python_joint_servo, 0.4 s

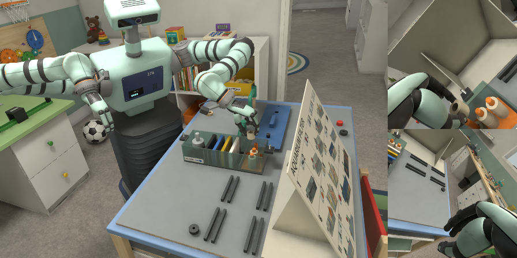R joints 149 103 -104 139 111 -88 92, 461 -250 961, 0 0 -100, 100 0 0, 17, tips 12 24 105, 20 54 105, 5 55 106. L joints 113 47 -83 92 88 -115 140, 681 124 881, 21 12 -97, -82 -52 -24, 10, tips 13 -23 104, 13 -55 105, 5 -37 53. Torso joints 96. Base. Camera 1226 -375 1364, -75 41 -52, 54 84 -11
right.servo_j([2.598, 1.804, -1.810, 2.424, 1.944, -1.529, 1.612])
right.gripper.move(0.017)
right.move_thumb(0.012, 0.024, 0.105)
right.move_index(0.020, 0.054, 0.105)
right.move_middle(0.005, 0.055, 0.106)
left.servo_j([1.975, 0.821, -1.441, 1.600, 1.539, -2.014, 2.445])
left.gripper.move(0.010)
left.move_thumb(0.013, -0.023, 0.104)
left.move_index(0.013, -0.055, 0.105)
left.move_middle(0.005, -0.037, 0.053)
torso.move(0.096)
base.move(0.000, 0.000, 0.000)

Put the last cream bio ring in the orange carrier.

right.servo_j([2.598, 1.803, -1.810, 2.424, 1.944, -1.530, 1.613])
right.move_thumb(0.013, 0.025, 0.105)
right.move_middle(0.005, 0.054, 0.106)
left.servo_j([1.941, 0.855, -1.454, 1.614, 1.518, -2.003, 2.449])
left.gripper.move(0.000)
left.move_thumb(0.013, -0.033, 0.101)
left.move_index(0.014, -0.046, 0.102)
base.move(0.000, 0.000, 0.001)
